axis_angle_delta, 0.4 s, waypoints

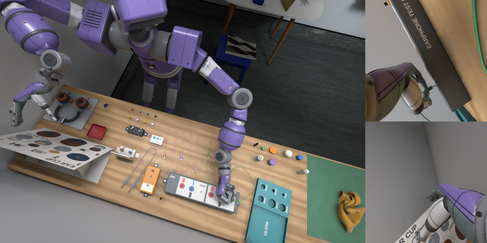R 529 -230 388, 73 27 -63, 44 -89 12, 96, tips 15 -12 123, 21 106 124, 4 106 125, -13 107 122. L 586 589 77, 54 82 -20, -83 56 8, 0, tips 18 -36 106, 19 -54 108, 6 -45 63, -10 -43 56. Base. Camera 615 303 961, -38 -6 -92, -27 96 5

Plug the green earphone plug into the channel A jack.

right position: 0.0 0.0 0.0
left position: -0.1 0.1 -0.8; rotation: -0.33 -0.94 0.00 1.8; thumb: 0.4 -2.1 -1.3; index: 0.5 1.9 -1.5; middle: 0.0 0.0 0.0; ring: 0.0 0.0 0.0
